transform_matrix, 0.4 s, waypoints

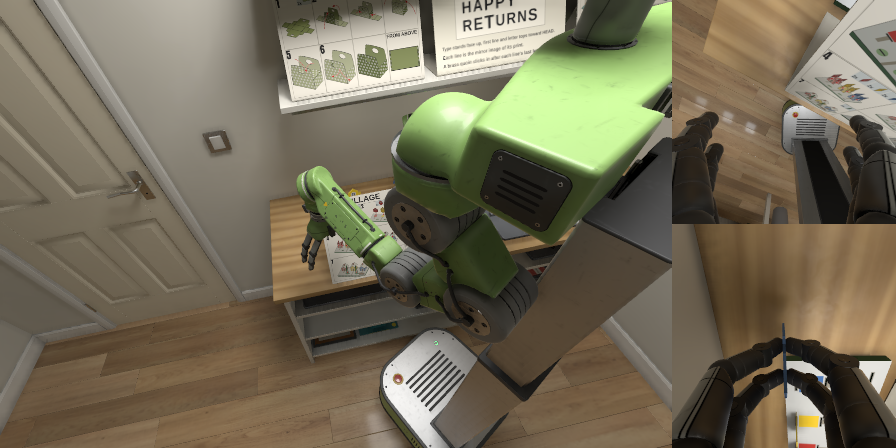R 605 -310 96, 10 6 -99, -91 41 -6, 0, tips 19 -6 146, 18 7 146, -18 7 146, -18 -6 146. L 404 218 219, 0 0 -100, 0 -100 0, 126, tips 18 74 147, 18 -74 147, -18 -74 147, -18 74 147. Base. Camera -106 486 932, 59 -36 -73, -60 -79 -10
right matrix: -0.408 -0.908 0.098 0.605 -0.908 0.415 0.061 -0.310 -0.096 -0.064 -0.993 0.096; gripper: 0.000; thumb: 0.019 -0.006 0.146; index: 0.018 0.007 0.146; middle: -0.018 0.007 0.146; ring: -0.018 -0.006 0.146
left matrix: 1.000 -0.001 0.000 0.404 -0.001 -1.000 0.002 0.218 0.000 -0.002 -1.000 0.219; gripper: 0.126; thumb: 0.018 0.074 0.147; index: 0.018 -0.074 0.147; middle: -0.018 -0.074 0.147; ring: -0.018 0.074 0.147
base: 0.000 0.000 0.000

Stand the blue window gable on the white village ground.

right matrix: -0.390 -0.912 0.129 0.638 -0.912 0.402 0.086 -0.226 -0.130 -0.084 -0.988 0.097; thumb: 0.019 0.006 0.139; index: 0.018 -0.011 0.137; middle: -0.018 -0.011 0.137; ring: -0.018 0.012 0.136
left matrix: 1.000 -0.001 0.000 0.404 -0.001 -1.000 0.001 0.218 0.000 -0.001 -1.000 0.219
